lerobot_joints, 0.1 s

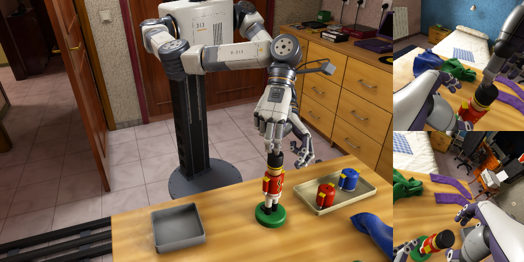R joints 89 16 -77 52 44 -98 88, 742 -213 273, 1 1 -100, 53 -85 0, 54, tips 15 13 124, 24 83 126, 6 83 125, -10 40 66, -21 39 59. L joints 58 -3 -54 61 21 -43 90, 728 -162 191, 21 -76 -61, -96 -26 0, 66, tips 15 -7 125, 24 -88 126, 6 -88 125, -10 -40 66, -21 -39 59. Torso joints 686. Base. Camera 1171 -679 697, -74 41 -53, 52 85 -7
{"right_j1.pos": 88.5, "right_j2.pos": 15.8, "right_j3.pos": -77.4, "right_j4.pos": 51.6, "right_j5.pos": 43.9, "right_j6.pos": -98.4, "right_j7.pos": 87.6, "right_grip.pos": 56, "right_thumb_x.pos": 15.1, "right_thumb_y.pos": 13.4, "right_thumb_z.pos": 124.5, "right_index_x.pos": 23.6, "right_index_y.pos": 82.6, "right_index_z.pos": 125.6, "right_middle_x.pos": 5.9, "right_middle_y.pos": 82.6, "right_middle_z.pos": 125.4, "right_ring_x.pos": -10.0, "right_ring_y.pos": 40.3, "right_ring_z.pos": 65.9, "right_little_x.pos": -21.0, "right_little_y.pos": 39.2, "right_little_z.pos": 59.4, "left_j1.pos": 57.5, "left_j2.pos": -2.6, "left_j3.pos": -54.4, "left_j4.pos": 60.6, "left_j5.pos": 21.3, "left_j6.pos": -43.0, "left_j7.pos": 89.5, "left_grip.pos": 69, "left_thumb_x.pos": 15.0, "left_thumb_y.pos": -7.1, "left_thumb_z.pos": 124.7, "left_index_x.pos": 23.7, "left_index_y.pos": -88.4, "left_index_z.pos": 125.6, "left_middle_x.pos": 5.8, "left_middle_y.pos": -87.5, "left_middle_z.pos": 125.0, "left_ring_x.pos": -9.7, "left_ring_y.pos": -40.3, "left_ring_z.pos": 65.9, "left_little_x.pos": -21.0, "left_little_y.pos": -39.1, "left_little_z.pos": 59.1, "t1.pos": 686.5, "forward.pos": 0.0, "left.pos": 0.0, "turn_left.pos": 0.0}

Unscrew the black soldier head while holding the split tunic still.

{"right_j1.pos": 87.7, "right_j2.pos": 11.9, "right_j3.pos": -77.9, "right_j4.pos": 44.9, "right_j5.pos": 42.9, "right_j6.pos": -100.5, "right_j7.pos": 92.8, "right_grip.pos": 54, "right_thumb_x.pos": 15.5, "right_thumb_y.pos": 16.4, "right_thumb_z.pos": 123.9, "right_index_x.pos": 23.6, "right_index_y.pos": 81.3, "right_index_z.pos": 125.1, "right_middle_x.pos": 6.0, "right_middle_y.pos": 80.0, "right_middle_z.pos": 124.9, "right_ring_x.pos": -10.1, "right_ring_y.pos": 39.9, "right_ring_z.pos": 66.2, "right_little_x.pos": -21.1, "right_little_y.pos": 38.5, "right_little_z.pos": 59.4, "left_j1.pos": 60.9, "left_j2.pos": -5.7, "left_j3.pos": -60.8, "left_j4.pos": 52.2, "left_j5.pos": 22.8, "left_j6.pos": -37.6, "left_j7.pos": 93.5, "left_grip.pos": 54, "left_thumb_x.pos": 15.5, "left_thumb_y.pos": -12.9, "left_thumb_z.pos": 124.2, "left_index_x.pos": 23.7, "left_index_y.pos": -84.0, "left_index_z.pos": 125.6, "left_middle_x.pos": 5.8, "left_middle_y.pos": -84.0, "left_middle_z.pos": 125.0, "left_ring_x.pos": -9.8, "left_ring_y.pos": -40.5, "left_ring_z.pos": 65.0, "left_little_x.pos": -20.3, "left_little_y.pos": -39.1, "left_little_z.pos": 59.5, "t1.pos": 686.5, "forward.pos": 0.0, "left.pos": 0.0, "turn_left.pos": 0.0}
